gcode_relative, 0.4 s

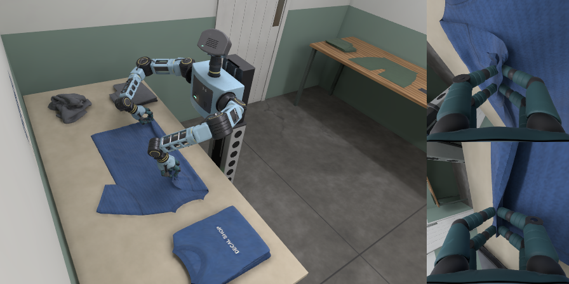R 318 -244 44, -71 -2 -71, 71 1 -71, 0, tips 19 -10 128, 19 6 127, -19 7 128, -19 -9 129. L 405 244 69, -42 -1 -91, 84 -37 -39, 0, tips 19 10 128, 19 -6 127, -19 -8 128, -19 9 129. Base. Camera 902 1153 1148, -48 -60 -64, -84 54 12

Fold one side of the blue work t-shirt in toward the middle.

T1 G91 G1 X3.2 Y0.8 Z-3.8 A0.1 B5.0 C-0.1 S0.0
T2 G91 G1 X9.7 Y0.3 Z-15.4 A-1.9 B0.3 C-3.1 S0.0
